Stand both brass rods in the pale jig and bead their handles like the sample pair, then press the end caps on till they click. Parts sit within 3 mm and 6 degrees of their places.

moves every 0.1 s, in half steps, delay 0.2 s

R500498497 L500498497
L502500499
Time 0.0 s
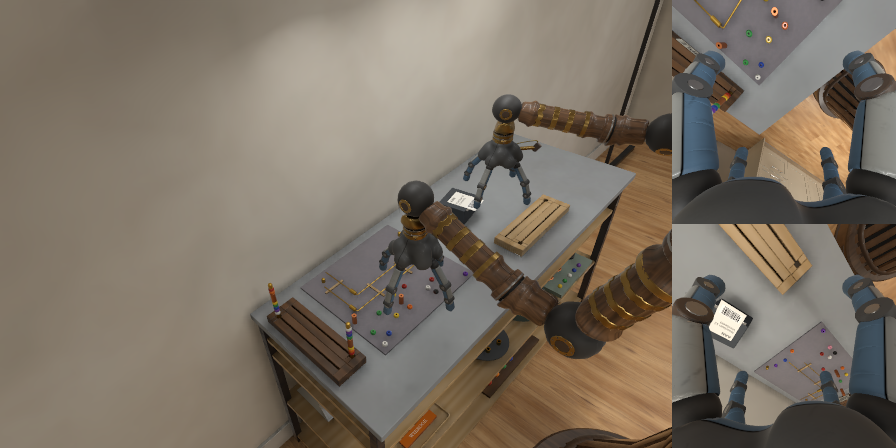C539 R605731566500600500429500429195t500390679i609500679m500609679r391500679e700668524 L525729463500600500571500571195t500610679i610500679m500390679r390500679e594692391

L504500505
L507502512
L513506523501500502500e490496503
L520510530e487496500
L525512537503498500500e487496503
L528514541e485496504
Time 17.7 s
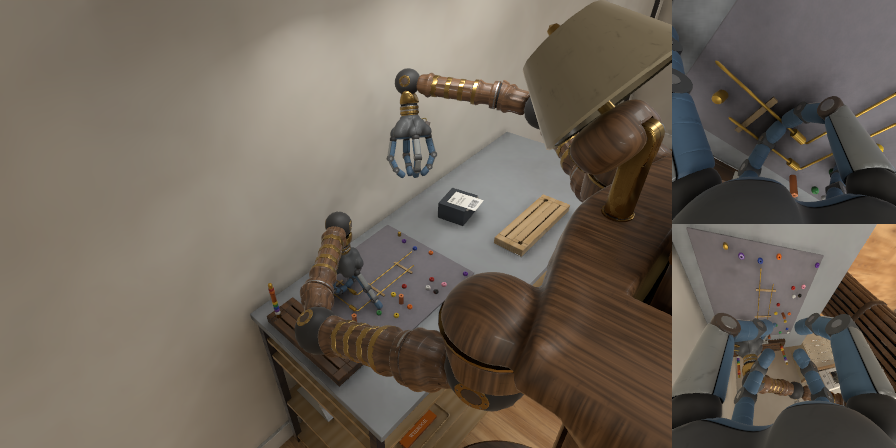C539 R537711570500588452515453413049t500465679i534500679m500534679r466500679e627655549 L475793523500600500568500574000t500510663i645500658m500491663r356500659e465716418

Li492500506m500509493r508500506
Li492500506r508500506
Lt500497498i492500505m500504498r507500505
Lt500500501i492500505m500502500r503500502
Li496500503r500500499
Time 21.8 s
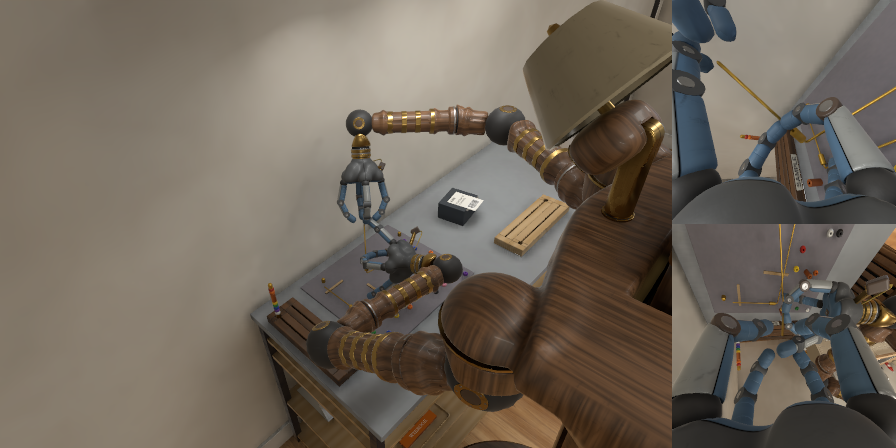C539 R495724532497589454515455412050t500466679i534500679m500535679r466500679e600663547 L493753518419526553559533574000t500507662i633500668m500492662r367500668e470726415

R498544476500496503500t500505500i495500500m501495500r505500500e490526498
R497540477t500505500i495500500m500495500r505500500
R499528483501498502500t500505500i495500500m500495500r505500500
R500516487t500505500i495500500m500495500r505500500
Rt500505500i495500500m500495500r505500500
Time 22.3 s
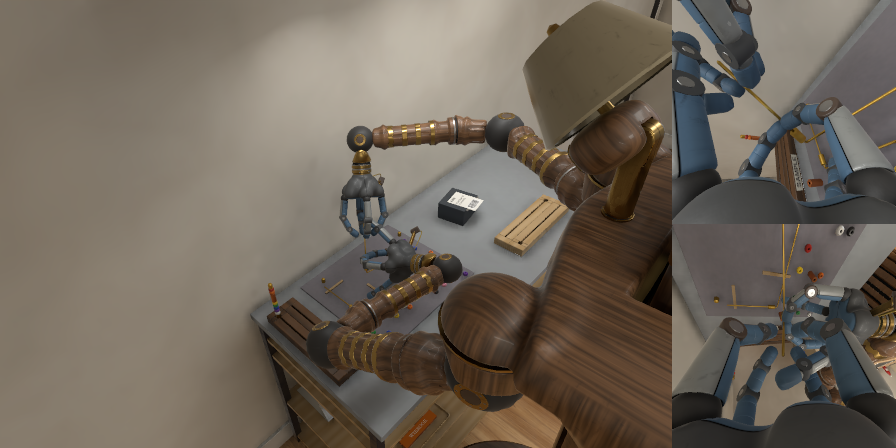C539 R494735527497589454519455413034t500474679i527500679m500527679r473500679e600669546 L493753518419526553559533574000t500507662i633500668m500492662r367500668e470726415

Rt500505500i495500500m500495500r505500500
Rt500505500i494500500m500494500r506500500
Rt500505500i494500500m500494500r506500500
Rt500505500i494500500m500494500r506500500
Rt500505500i494500500m500494500r506500500
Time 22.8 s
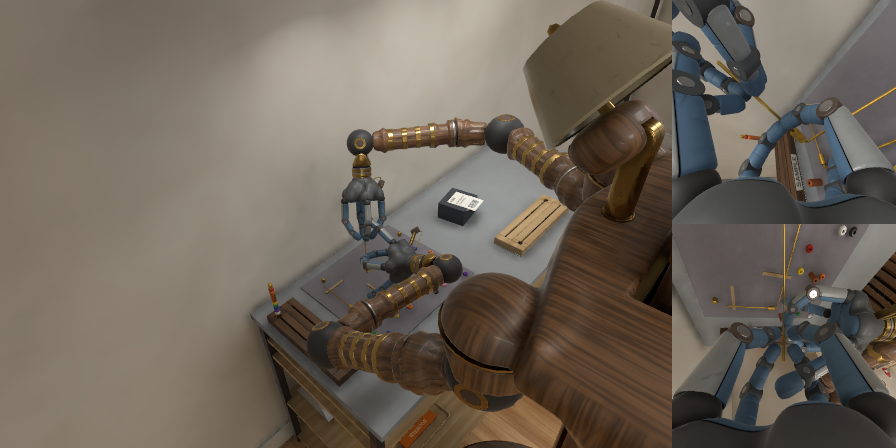C539 R494737526498589454519455413019t500482679i520500679m500520679r480500679e600670546 L493753518419526553559533574000t500507662i633500668m500492662r367500668e470726415

Rt500505499i494500499m500494499r506500499
Rt500506499i494500499m500494499r506500499
Rt500505500i494500500m500494500r506500500
Rt500505500i494500500m500494500r506500500
Rt500505499i493500499m500493499r507500499
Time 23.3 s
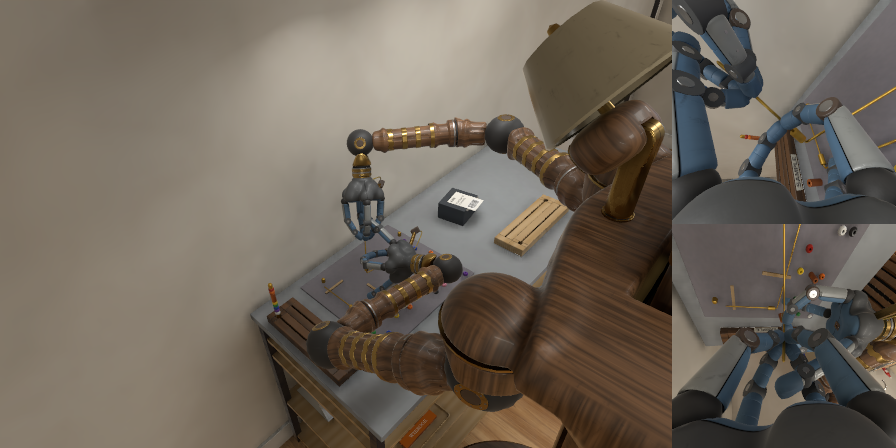C539 R494737526497589454519455413005t500489679i513500680m500513679r487500680e600670546 L493753518419526553559533574000t500507662i633500668m500492662r367500668e470726415

Rt500506497i491500495m500491495r509500495
Rt500507496i490500494m500490494r510500494
Rt500510494i486500491m500486491r514500491
Rt500511494i485500491m500485491r515500491
hold
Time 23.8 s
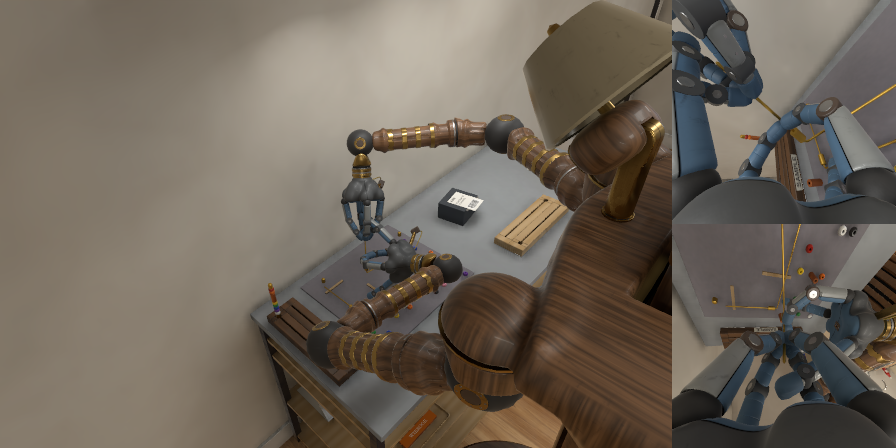C539 R494737526498589454519455413000t500491680i509500680m500510680r490500680e600670546 L493753518419526553559533574000t500507662i633500668m500492662r367500668e470726415

Ri485500491m500485491
Rm500484491r515499491
Rt500511494i484500491
Rt500511493i484500490m500484490r516500490
Rm500483490
Rt500512493i483499490
Rm500483489r517499490
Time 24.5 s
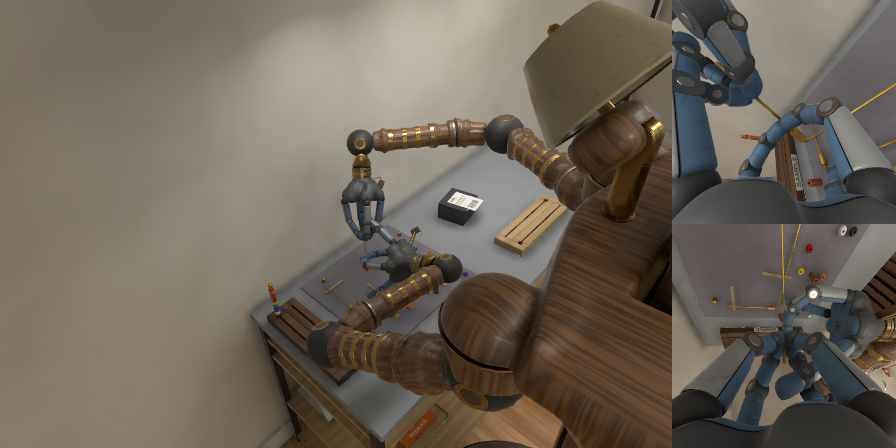C539 R494737526498589454519455413000t500492679i509500680m500510680r491500680e600670546 L493753518419526553559533574000t500507662i633500668m500492662r367500668e470726415

R502496499i483499489m500482489
Ri482500489
Rt500513492r518500489
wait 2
Ri481499488m500481488 Lt500499499m499502499
Lt500500501m500501500
Lt500501500m500499500
Lt500502500m500498500
Lt500503499m500497499
Lt500503500m500496500
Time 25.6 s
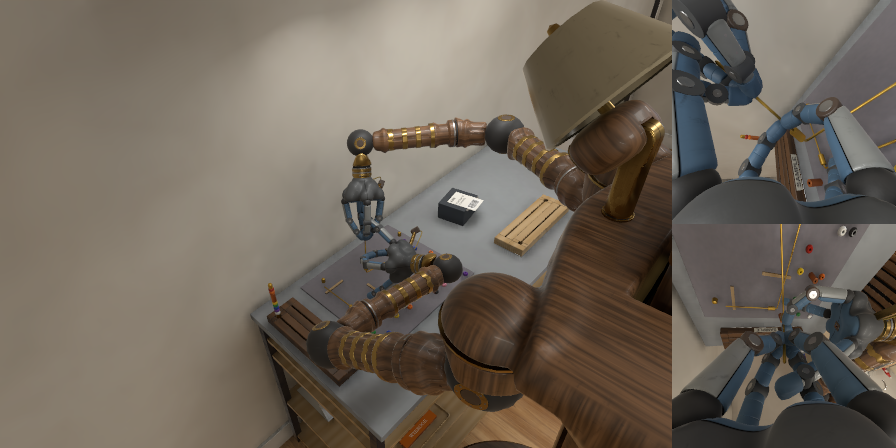C539 R495737526497589454519455413000t500492679i509500680m500509680r491500680e600670546 L493753518419526553559533574000t500508662i633500668m501492662r367500668e470726415

Lt500506500i505500496m500494500r495500496
Lt500505501i507500495m499495501r491500493
Lt500504501i512500490m499496501r490500492
Li509500493r492500493
Lr495500496
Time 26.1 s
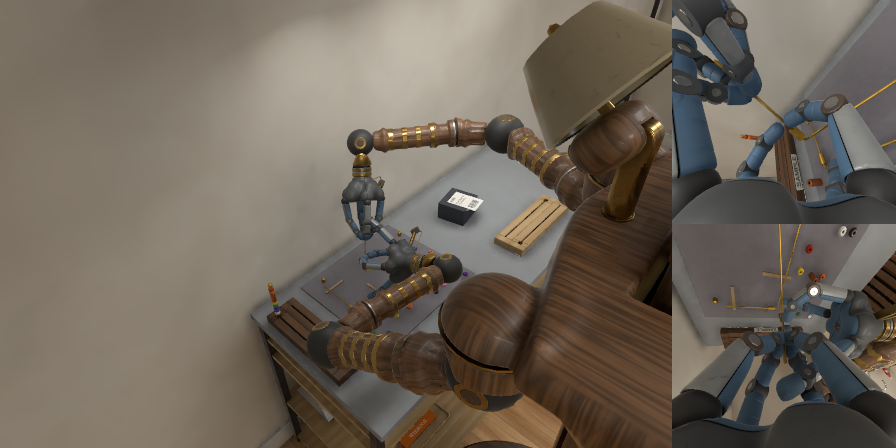C539 R495737526497589454519455413000t500492679i509500680m500509680r491500680e600670546 L493753518419526553559533574008t500514662i636500665m501486662r363500665e470726415

Li502500498r497500497
hold
Li500500499
R491494502 Li504500496r499500499
R477488513 Li505500496
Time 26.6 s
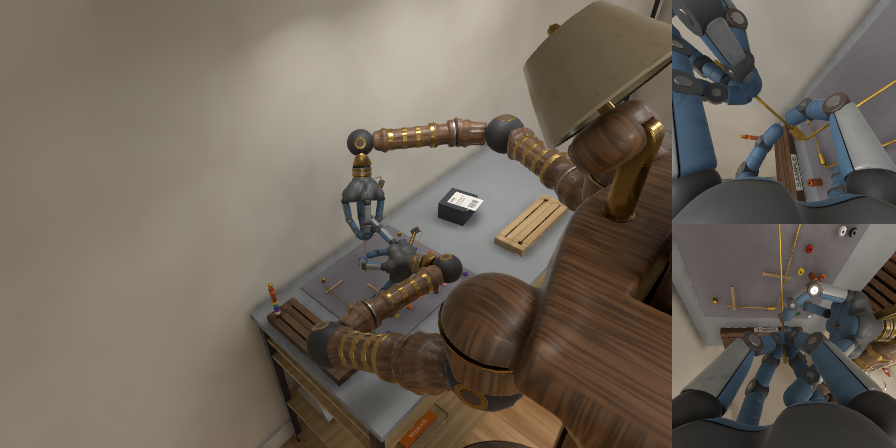C539 R495737526497589454519455413000t500492679i509500680m500509680r491500680e600670546 L493753518419526553559533574012t500516663i643500660m500484663r355500658e470726415

R463476530504502502500e457484488
R452462549511506507500e463468489
R469456556516516510500 Li501500499
R506462555518526509500
R539470554516532507500
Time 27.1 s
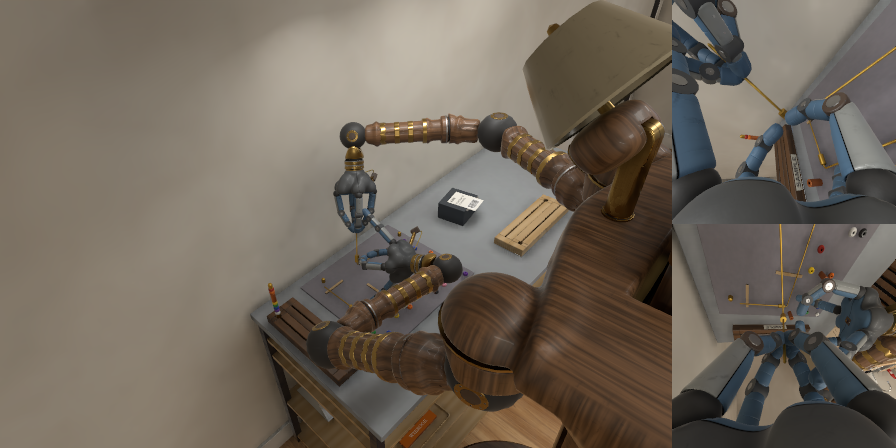C539 R487732534495590457518458411000t500492679i509500680m500509680r491500680e594666545 L493753518419526553559533574012t500516663i646500658m500484663r354500657e470726415

R555476548513534507500e582478518
R558482543512534506500e581476514
R558484540511534504500e577478509
R559486535507536502500e576482505 L495500494500500497500
R561486533504536502500e574484502 L492498493497500493500e499514483
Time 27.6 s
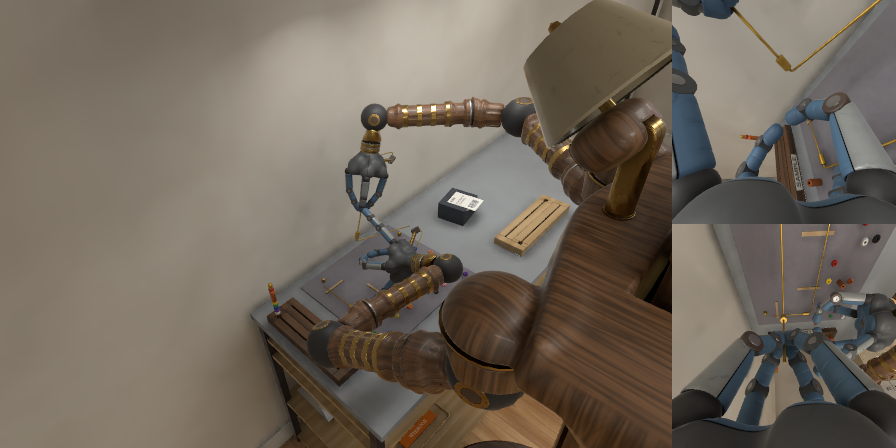C539 R496725550479594474493472404000t500492679i509500680m500509680r491500680e614659549 L494753518419526553559533574012t500516663i646500658m500484663r354500657e470725415

R562492529504534502500e571490499 L489502493490500485500e504526473
R563496526503536500500e567490497 L484504493487498477500e500518474
R565498522500536500500e563490495 L478506492486498473500e489504480
R562496522500536500500e561488492 L475506492484498471500e486500483
R560498520499536498500e556490490 L474508490483498470500e489504483
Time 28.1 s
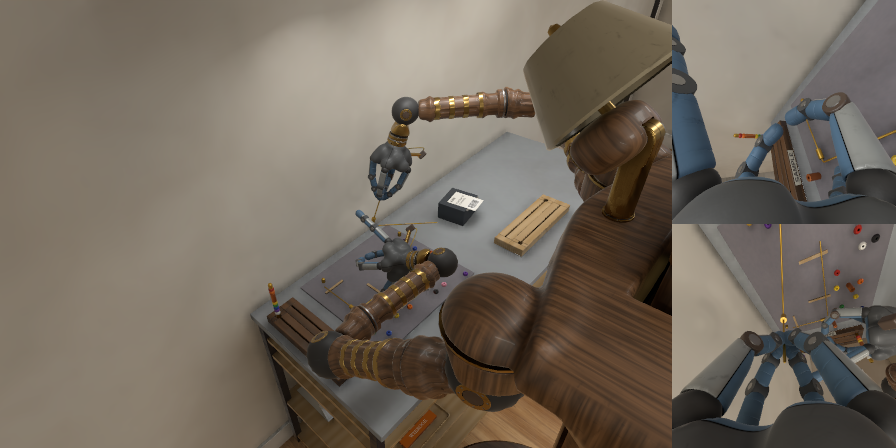C539 R512723560470595488461476411000t500492679i509500680m500509680r491500680e636654549 L491754517422538550562531572012t500516663i646500658m500484663r354500657e470730411

R563498521500536497500t500514492i482500489r518499489e555488489 L477508490483498470500e493504485
R563498521502536499500e554488487 L477506490483498470500e496504488
R563498521500534500500e553488486 L477506490483496470500e495502491
R563498521499534498500e549488484 L475506492483496470500e496500495
R562498522500536500500e546486483 L474508490483498470500e496500495
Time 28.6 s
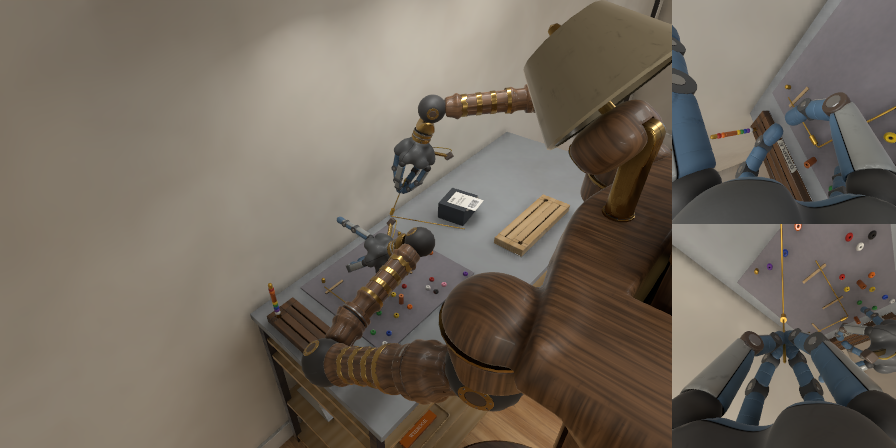C539 R530723567468595499432477430000t500492679i509500680m500509680r491500680e654649545 L485758515436566540568524569012t500516663i646500658m500484663r354500657e467730406

R560498520500536500500e545486482 L474508490483498470500e497498497
R560498520502536499500e540486483 L474508490484498471500e496496501
R560498520500536497500e537486483 L475508492484498471500e497492505
R563498521499536498500e536488481 L475508492483498470500e496490508
R563498521500536500500e536488481 L475506492483498470500
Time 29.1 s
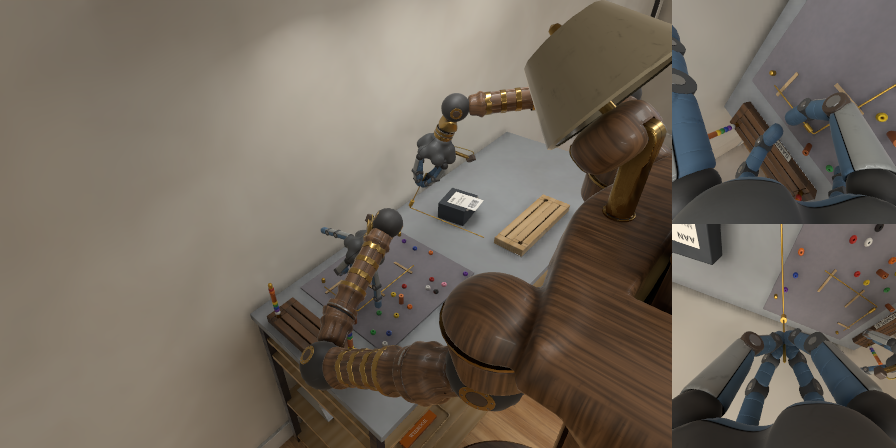C539 R547723574470595510413476457000t500492679i509500680m500509680r491500680e669644540 L479761513457587526572515568012t500516663i646500658m500484663r354500657e466730405

R563498521500536500500e533488481 L475508492483496470500
R562496519500536500500e529486482 L475512492483496470500
R563496521502536499500e529488482 L474520490484498471500
R565498520502536499500e530490480 L477538490487498474500
R565500517499536498500e526490481 L482564494489498480500
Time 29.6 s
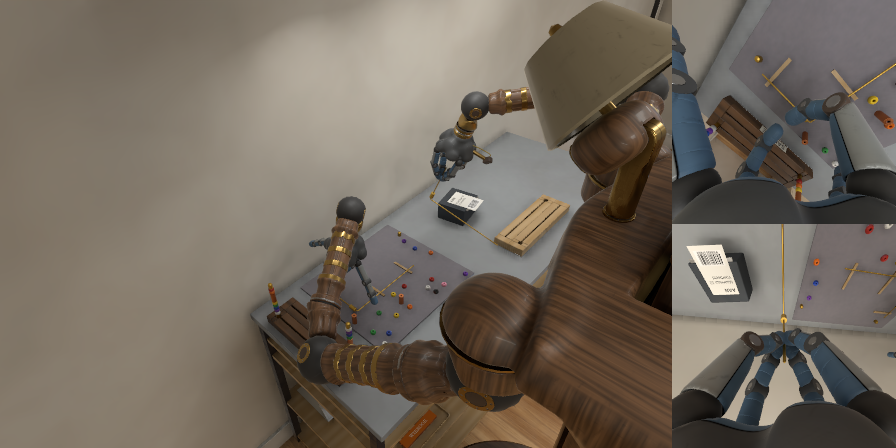C539 R565723581475595520403476491000t500492679i509500680m500509680r491500680e681640533 L473765511484598509573506568012t500516663i646500658m500484663r354500657e465727407

R567498515499536498500e526490481 L489568496493500488500
R568496517502538499500e528490480 L496552495
R568498517502536499500e523490481 L499530496
R568498514500536500500e522494482
R569496516500536500500e519490482
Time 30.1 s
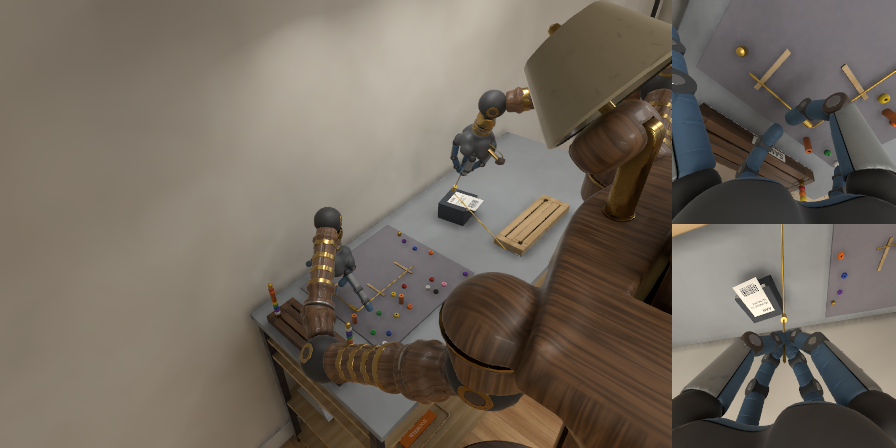C539 R584723587484595528406477525000t500492679i509500680m500509680r491500680e690637526 L469780510500600499573500568012t500516663i646500658m500484663r354500657e467729407

R569498516500536500500 L500498497
R569498516499536498500
R569498516500536497500
R568498514502536499500e514492486
R570498513500538500500e514494486
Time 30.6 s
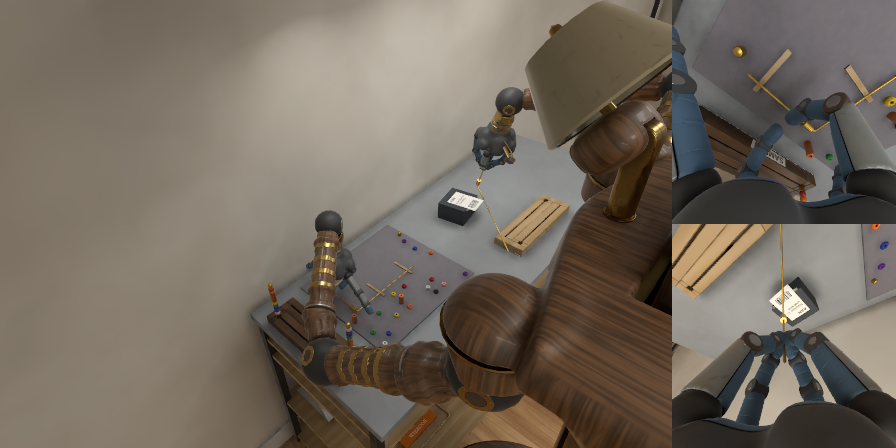C539 R604724592494595531420477556000t500492679i509500680m500509680r491500680e698634520 L469781510500600500573500568012t500516663i646500658m500484663r354500657e467730407

R571496514500536500500e513496487
R572496516502536499500e510496490
R569498516502536499500e508496491
R569498516499536498500e505498493
R571498514499536498500e505498493
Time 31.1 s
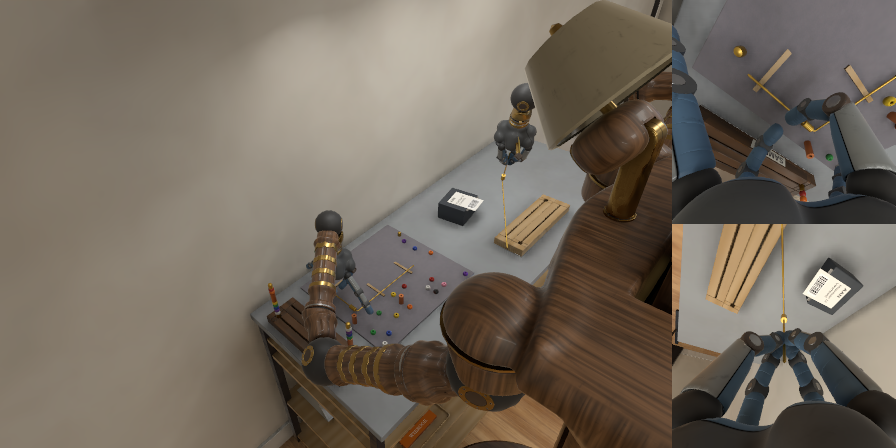C539 R624724597505595532445476580000t500492679i509500680m500509680r491500680e703632514 L469781510500600500573500568012t500516663i646500658m500484663r354500657e467730407

R569496516502536499500t501515491i482499489e506500495
R569496516502538499500e505500496
R571498514500538500500e505502496
R571506517498534501500e504514502
R573518523494532505500e505528506
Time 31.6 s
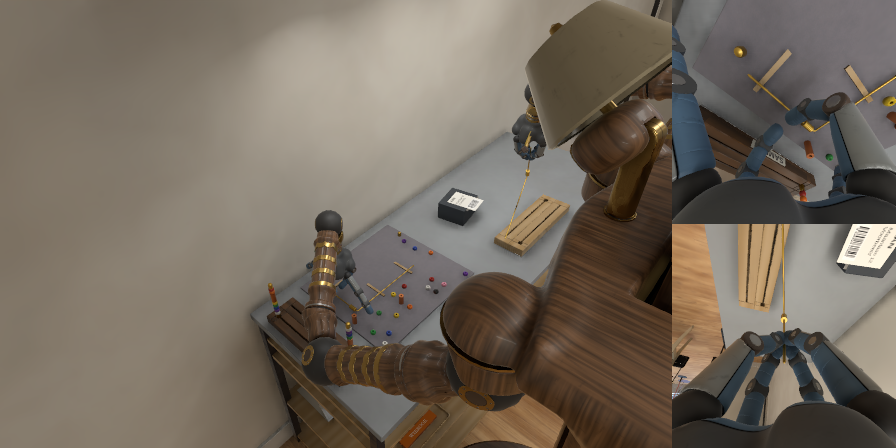C539 R644724602516595528476476594000t500492679i509500680m500510680r491500680e705631511 L469781510500600500573500568012t500516663i646500658m500484663r354500657e467730407

R570540529488524510500e503550516
R559566535481512518500e502576522
R549582535478502523500e494590531
R544584532479500522500e487590531
R532572523485500517500e481576531
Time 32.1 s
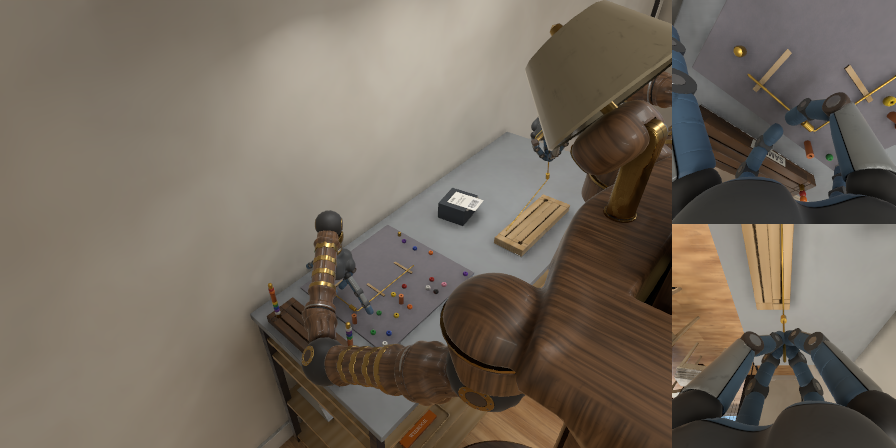C539 R663734609513598514502486599000t500492679i509500680m500509680r491500680e708642512 L469781510500600500573500568012t500516663i646500658m500484663r354500657e467730407

R517552512490500510500e482556522
R507528502497500505500e487534516
Rt501515491m501482489r517500490e492514509
R499498496
hold
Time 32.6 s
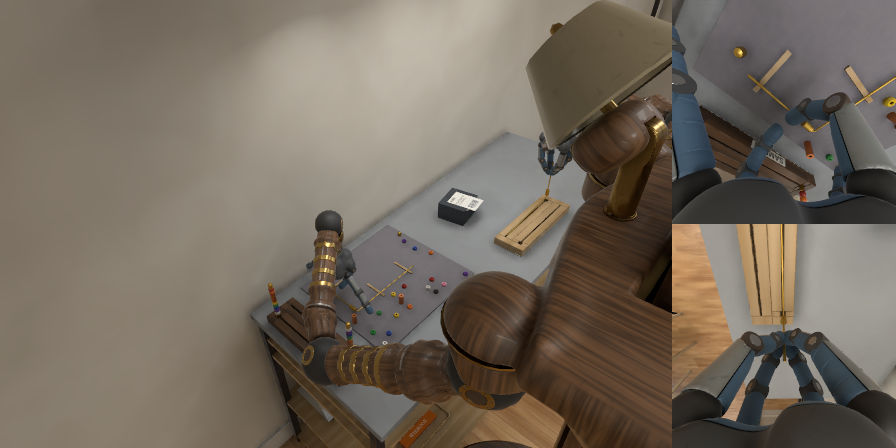C539 R671752615498600499503501600000t500492679i509500680m500509680r491500680e705659518 L469781510500600500573500568012t500516663i646500658m500484663r354500657e467730407

hold
hold
hold
hold
hold
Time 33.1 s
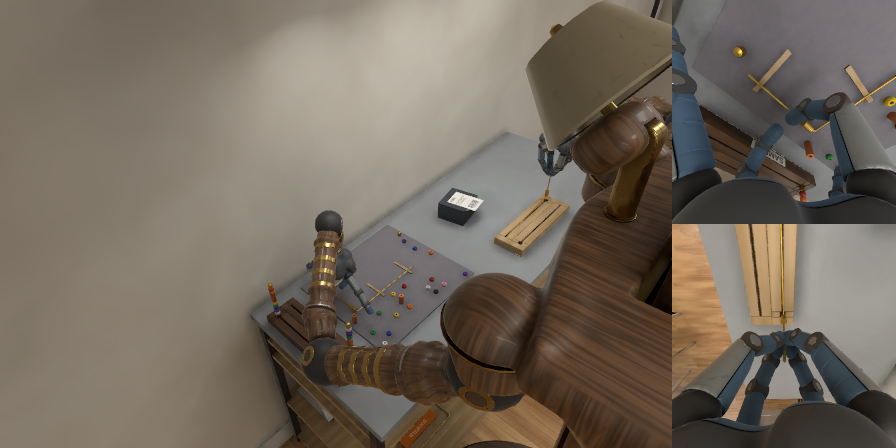C539 R670752615498600500503500600000t500492679i509500680m500510680r491501680e705659517 L469781510500600500573500568012t500516663i646500658m500484663r354500657e467730407

hold
R502500496498502501500
R503506495498506501500
hold
hold
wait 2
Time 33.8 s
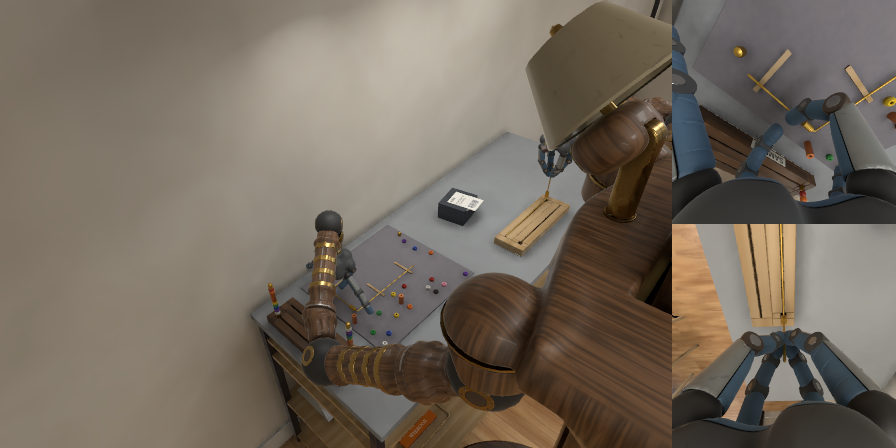C539 R671753615498600499506501600000t500492679i509500680m500510680r491501680e705660517 L469781510500600500573500568012t500516663i646500658m500484663r354500657e467730407

hold
hold
hold
R500498497500500503500 L500500497
L500506497
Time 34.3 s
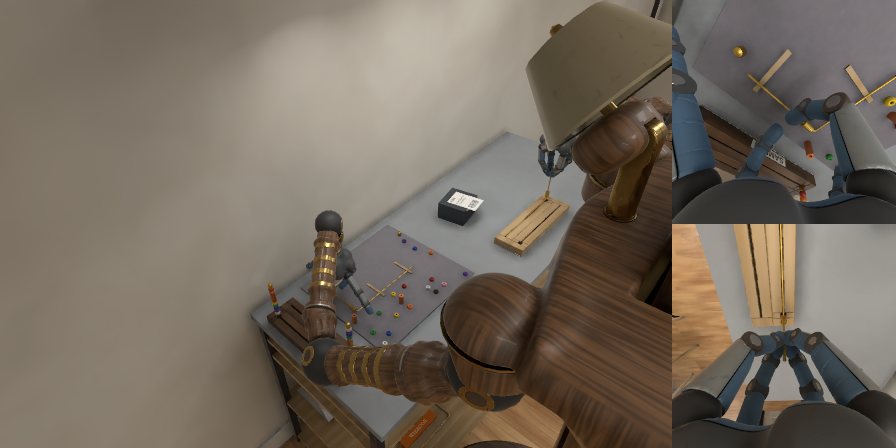C539 R671753615498600499506501600000t500492679i509500680m500510680r491501680e705660517 L469781510500600500573500568012t500516663i646500658m500484663r354500657e467730407

R502498496498500501500 L500508497
R502498496497500503500t501515490r516499490 L502508499
R500500497 L502510499502498499500
R499500496 L502510496
R498500494 L499508496500500500500
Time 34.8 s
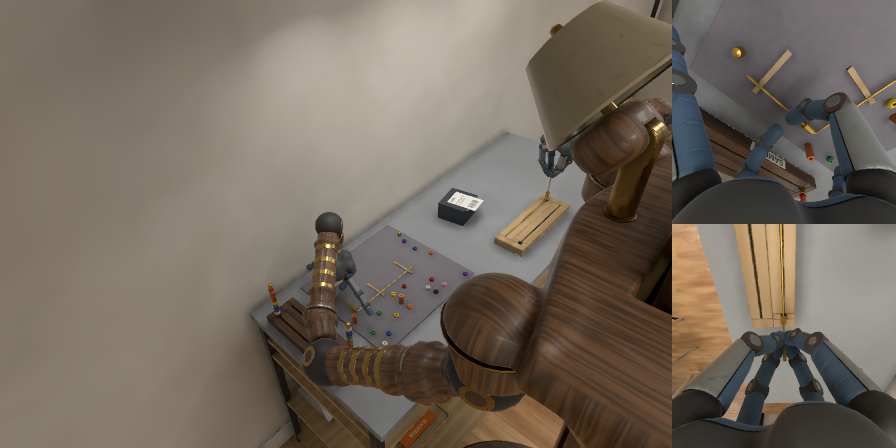C539 R671754614496600498506502600000t500492679i509500680m500510680r491501680e705661518 L469783510500600500573500568012t500516663i646500658m500484663r354500657e467730407

R498500494502500499500 L500508497
R496502495503500497500 L500508497
R498500494503500497500 L500510497
R499500496503500497500 L500510497
R499504496 L500508497
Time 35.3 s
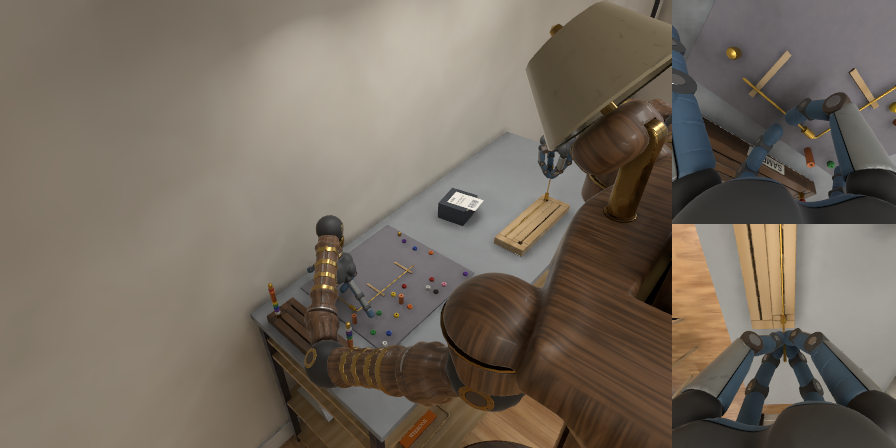C539 R670755614496600499506501600000t500492679i509500680m500510680r491500680e705661517 L470786510500600500573500568012t500516663i646500658m500484663r354500657e468732406

R499506496 L500508497
R502506499 L502508499
R503506500498500501500 L502508499
R502508499498500504500t501515491m500481488 L500508497
R502508499498500504500e493508511 L502510496
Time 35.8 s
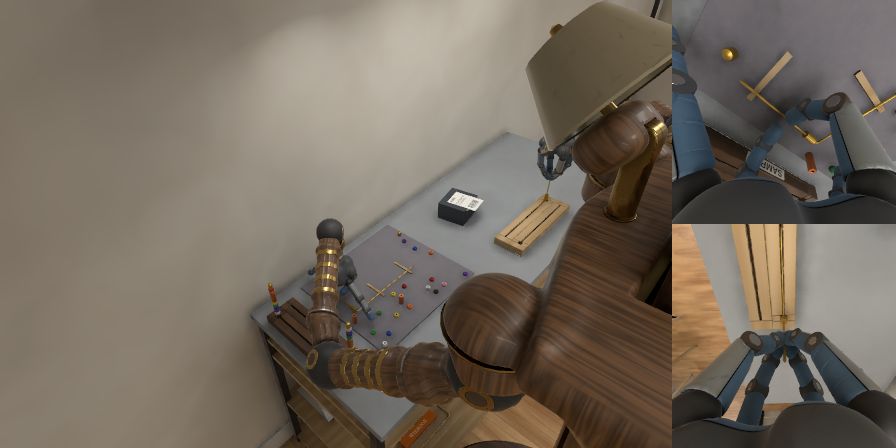C539 R671757614498600500506500600000t500492679i509500680m500510680r491500680e706662517 L470789510500600500573500568012t500516663i646500658m500484663r354500657e469733406

R504506499 L502510496
R502506499498500501500 L499510496
R502508499497500503500 L499508498
R502508499497500503500 L500506497
R502508499497500503500 L500502497
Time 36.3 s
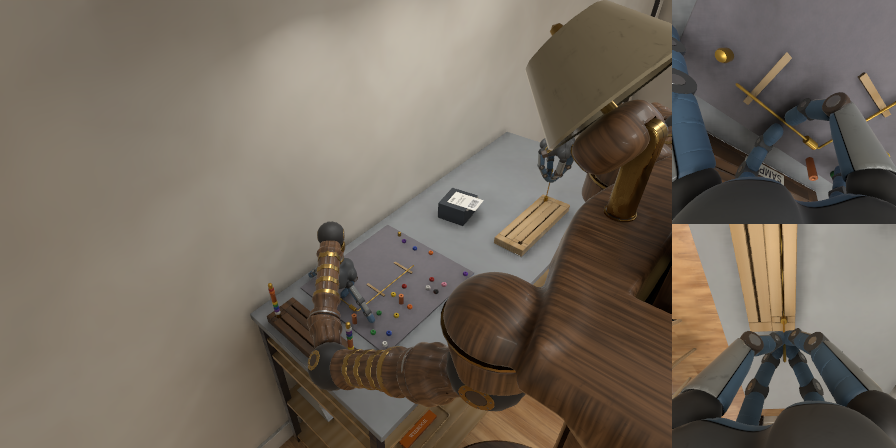C539 R671759615495600498506502600000t500492679i509500680m500510680r491500680e705664518 L470792510500600500573500568012t500516663i646500658m500484663r354500657e470734406

R503506497t501515491r516499491
Rt501515491 Lt500501500
R497498497t501515491
Rt501515491 Lm500499501
R499500496t501515491 Lt500501501
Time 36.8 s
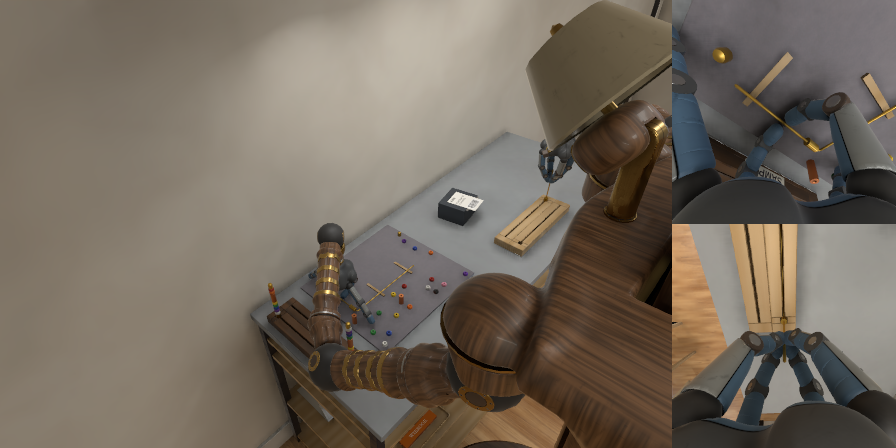C539 R672760615493600496506504600000t500492679i509500680m500509680r491500680e703666519 L470793510500600500573500568012t500516663i646500658m500484662r354500657e470734406

Rt501515491
Rt501515491 Lm501499501
Rt501515491
R499500496502500499500t501511494i487500493m500487493r511500494 Lt500497501m501503501
Rt500503498i496500498m500496498r503500498 Lt500495500m500505500
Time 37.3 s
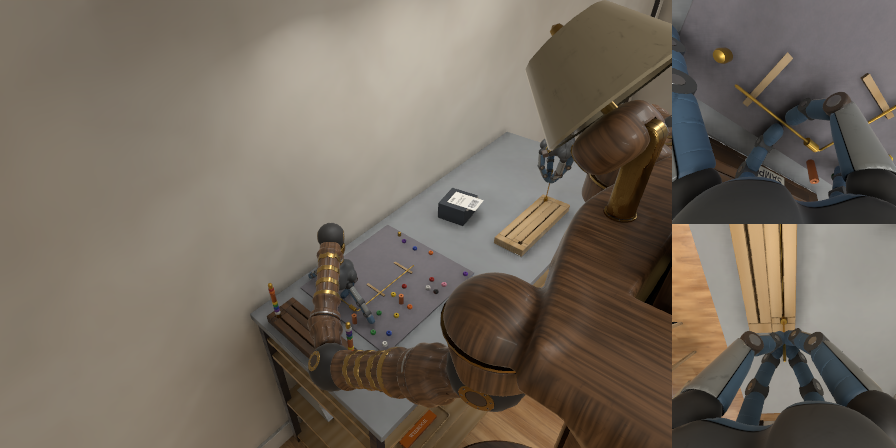C539 R672760615494600496506504600000t500492679i509500680m500509680r491500680e703665519 L470793510500600500573500568013t500516663i646500658m500484663r354500657e470734406

Rt500499500i501500500m500501500r499500500 Lt500495500
Rt500498500i501500500m500501500r499500500 Lt500495500m500505500
Rt500498500i502500500m500502500r498500500 Lt500495500m500505500
Rt500498499i502500499m500502499r498500499 Lt500498500m500502500
Rt500494500i506500499m500506499r494500499 Lt500498497i498500501m500504496r502500502
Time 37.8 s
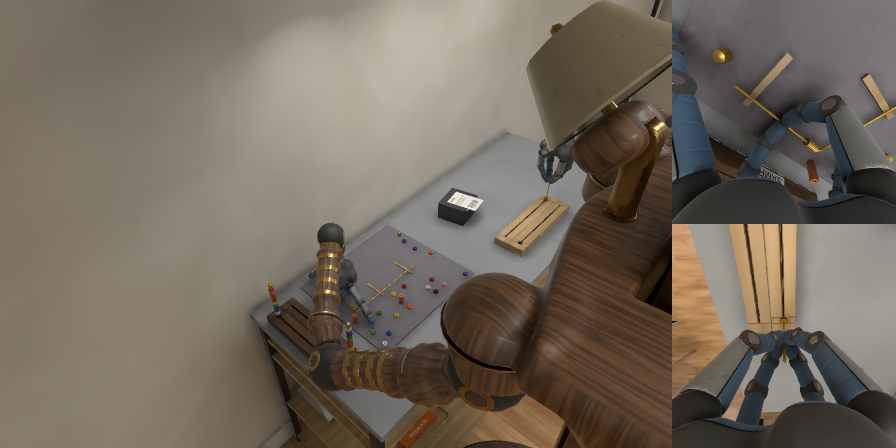C539 R671760615494600497506503600002t500490679i511500680m500512680r489500680e704665519 L470793510500600500573500568001t500510663i646500658m500490663r354500657e470734406

Rt500490500i511500499m500510499r489500499 Lt500496495i495500505m500508493r505500505
Rt500485500i515500500m500514500r485500500 Lt500494494i492500506m500511491r508500506
Rt500483500i517500500m500517500r483500500 Li492500506m500510492r508500506
Rt500486500i515500500m500515500r485500500 Lt500494496i492500506r508500506
Li492500506r508500506
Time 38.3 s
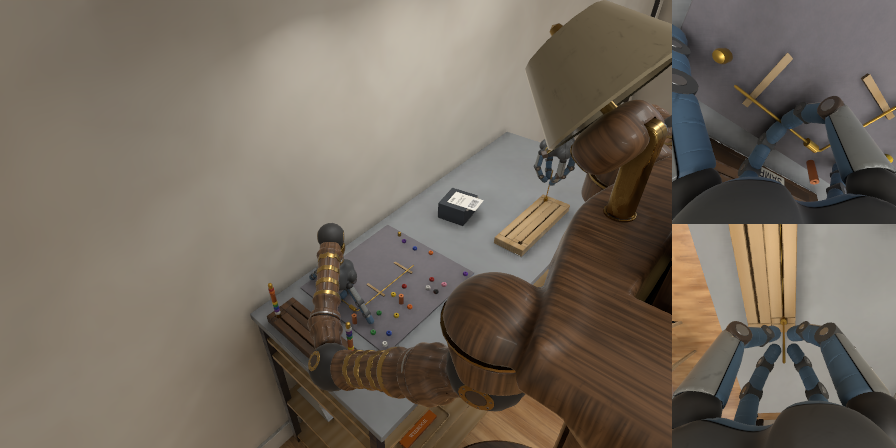C539 R671761615494600497506504600026t500477679i522500679m500522679r477500679e704665519 L470793510500600500573500568000t500509661i640500662m500492661r360500663e470734406

Li492500506m500509493r508500505
L500500497i492500505r508500505
Lt500498499i492500505m500505498r508500505
Lt500500501i492500505m500502499
Lr505500504
Lt500499500i496500503r504500503
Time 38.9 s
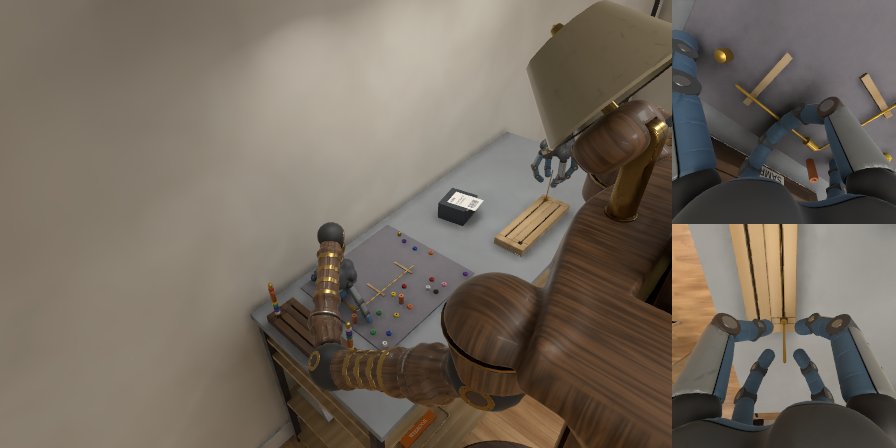C539 R671761615494600497506504600050t500466679i534500679m500535679r465500679e704665519 L470792510500600500573500568000t500508661i634500667m500493661r366500667e470734406

R499492496 Li498500501r502500502
R499474496 Li499500501m500503498r502500501
R500450497 L500502497r501500501
R500422497e497460503 L502488496499500508500i499500501
R489408493500494500500e497450500 L503470497500500516500
R462420479500476500500e496458501 L506454498505500522500
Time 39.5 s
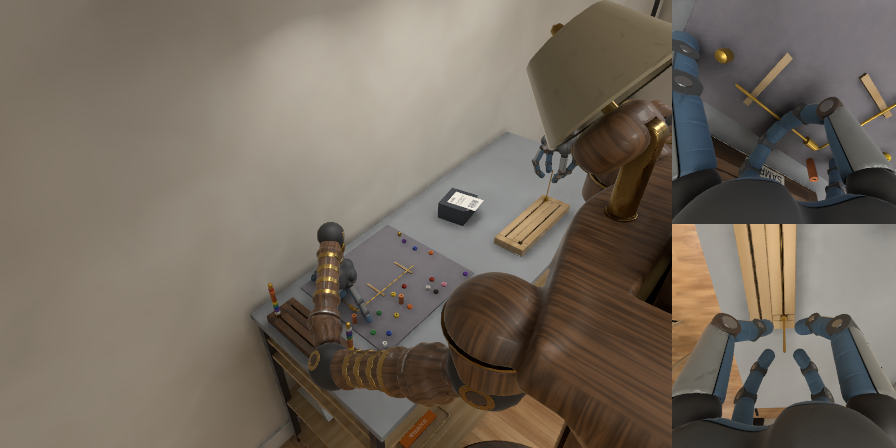C539 R671753615494600497506503600050t500466679i535500679m500535679r465500679e705663518 L470792510499600500573501568000t500508662i633500668m500492661r366500667e470734406

R435442468503456500500 L509444495511500530500
R418464459503444500500 L512448493515502531500
R409476455502440499500e486486511 L513450494517502530500
R405482456502438499500e481486515 L516454492518502532500
R403484457502438499500e476496522 L518458490518504532500
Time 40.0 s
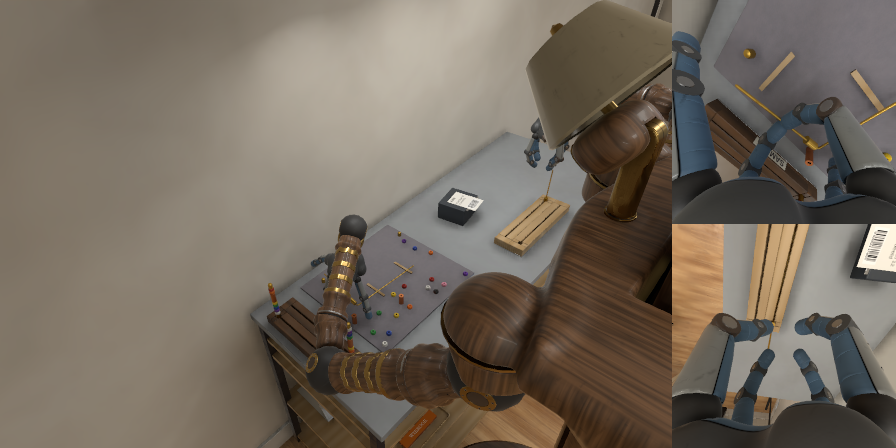C539 R656737608496600497471501596050t500466679i535500679m500535679r465500679e706652516 L471779510475596509572512569000t500508662i633500668m500492662r367500668e469734403

R405482456502438499500e476496522 L520462489518504529500e494502487
R407482455503438500500e474494521 L520462489520502530500e493500488
R407482455501438502500e471494524 L523464487520502530500e495502491
R407482455500440500500e466496528 L526466484520504530500e498502491
R407482455500440500500e463500530 L527468483520504530500e507512489
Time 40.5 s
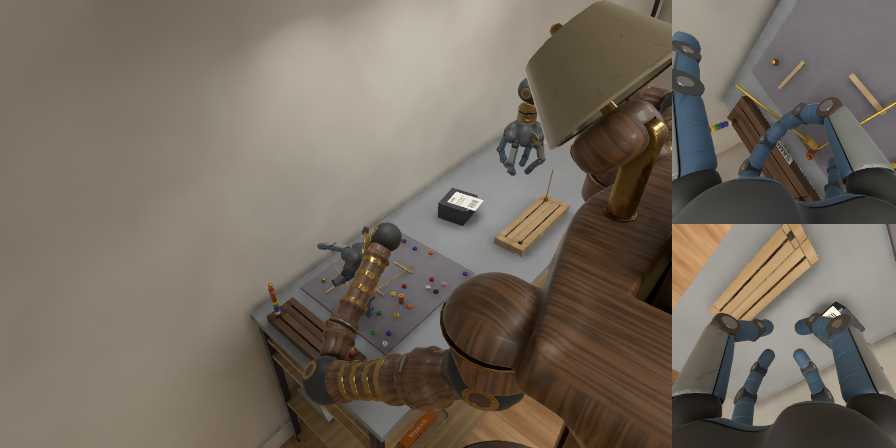C539 R630733597499600498421500562050t500466679i535500679m500535679r465500679e701648520 L475767508448581528569520570000t500508662i633500668m500492662r367500668e467736398

R407482455500438503500e461502532 L527472483518504529500e526532484
R408482456498438504500e457504532 L529474482518504529500e542548479
R408480456498438504500e452506533 L532476479520502530500e547552475
R407480455497438505500e449510536 L531480478520502530500e541546474
R408480456492440506500e442512537 L528482480517502527500e534536475
